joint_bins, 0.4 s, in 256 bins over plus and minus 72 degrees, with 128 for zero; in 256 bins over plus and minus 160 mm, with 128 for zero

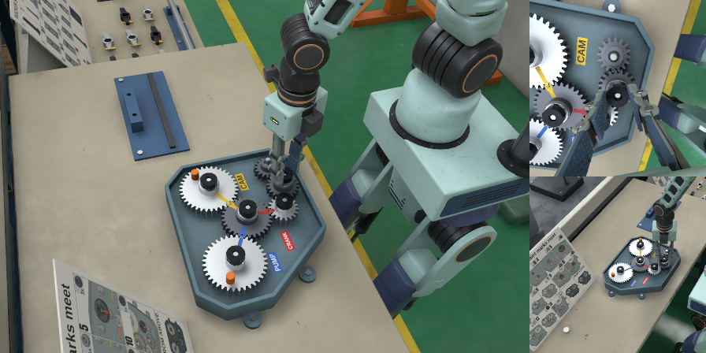R joints -12 9 -19 146 6 26 -127, 298 -32 101, 0 -1 -100, -91 -42 0, 31. Torso joints 405. Base. Camera 605 551 828, -27 -60 -75, -94 34 7

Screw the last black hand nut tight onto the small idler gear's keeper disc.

128 128 128 128 128 128 128 84 128 128 128 128
